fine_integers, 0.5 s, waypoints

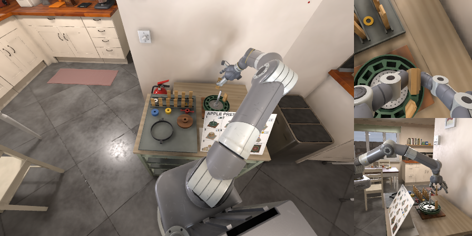R 660 -445 233, 41 24 -88, 61 -79 7, 10, tips 0 -17 175, 30 95 177, 0 16 178, -30 95 177. Base. Camera 8 132 907, 55 -20 -81, -34 -94 0
65990,-44519,23348,-27915,-9819,-7359,952,0,-1684,17543,3034,9480,17653,0,1598,17762,-3034,9471,17650,0,0,0

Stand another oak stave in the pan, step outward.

63795,-49168,14795,-28293,-9006,-7422,0,0,162,16761,3034,9469,17661,0,-1208,16415,-3034,9460,17659,-3,0,-3
